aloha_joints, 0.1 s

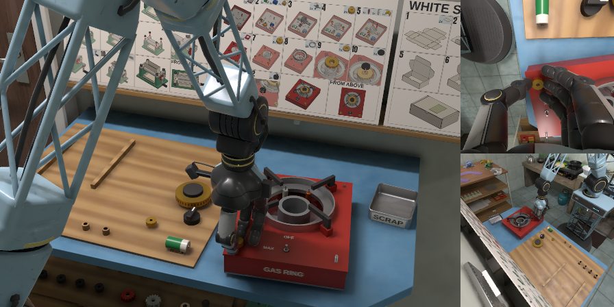R joints 29 24 16 125 -12 33 -3, 558 -133 88, -1 0 -100, 100 -2 -1, 20, tips 0 -21 176, 30 16 177, 0 22 178, -30 16 177. Torso joints 473. Camera -261 -446 857, 78 31 -55, 37 -93 0
[0.502, 0.424, 0.279, 2.177, -0.205, 0.574, -0.050, 0.13, 0.000, -0.021, 0.176, 0.030, 0.016, 0.177, 0.000, 0.022, 0.178, -0.030, 0.016, 0.177, 0.473]

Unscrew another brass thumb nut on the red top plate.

[0.605, 0.438, 0.399, 2.177, -0.296, 0.583, -0.432, 0.03, 0.000, -0.020, 0.176, 0.030, 0.017, 0.178, 0.000, 0.018, 0.177, -0.030, 0.017, 0.178, 0.473]
